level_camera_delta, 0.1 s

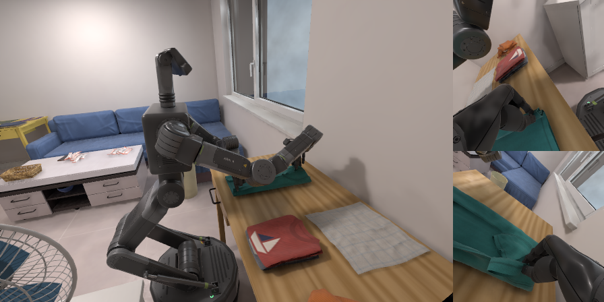R 313 497 931, 0 100 0, -12 0 99, 0, tips 13 39 125, 21 52 126, 3 52 126, -12 47 121, -28 49 109. L 11 554 852, 0 100 0, -31 0 95, 0, tips 15 -40 125, 17 -53 126, 6 -45 63, -10 -43 56, -22 -42 51. Base. Camera 1362, -3 39 92, 100 7 0

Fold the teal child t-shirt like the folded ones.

R496506522500502500500t506535483i498480491m502491495r500501500l500500500 L498500508500500500501t504466483i506535481m500500500r500500500l500500500 B500500500
